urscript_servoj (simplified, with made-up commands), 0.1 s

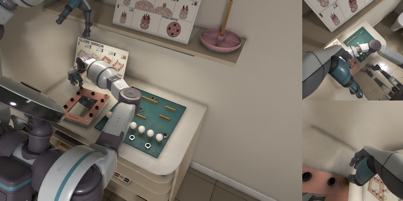R joints 113 -7 -84 64 86 -56 -12, 730 404 49, 0 -1 -100, 16 99 -1, 31, tips 20 34 152, 34 86 154, 9 87 154. L joints 163 39 -88 82 132 -115 45, 575 154 587, -68 0 -74, -71 27 65, 119, tips 21 14 152, 30 -130 154, 6 -130 154. Torso joints 352. Base. Camera -89 -512 1017, 65 28 -70, 42 -91 3
right: servoj([1.9805, -0.1247, -1.4725, 1.1173, 1.5020, -0.9770, -0.2116])
right: rq_move(188)
right: set_thumb([0.020, 0.034, 0.152])
right: set_index([0.034, 0.086, 0.154])
right: set_middle([0.009, 0.087, 0.154])
left: servoj([2.8366, 0.6757, -1.5367, 1.4311, 2.3071, -2.0134, 0.7939])
left: rq_move(0)
left: set_thumb([0.021, 0.014, 0.152])
left: set_index([0.030, -0.130, 0.154])
left: set_middle([0.006, -0.130, 0.154])
set_torso([0.352])
set_base([0.000, 0.000, 0.0000])

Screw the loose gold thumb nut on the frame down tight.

right: servoj([1.9822, -0.1044, -1.4776, 1.1265, 1.5137, -0.9719, -0.2252])
right: rq_move(177)
right: set_thumb([0.020, 0.030, 0.153])
left: servoj([2.8351, 0.6759, -1.5372, 1.4325, 2.3069, -2.0118, 0.7942])
set_torso([0.353])
set_base([0.000, 0.000, -0.0001])
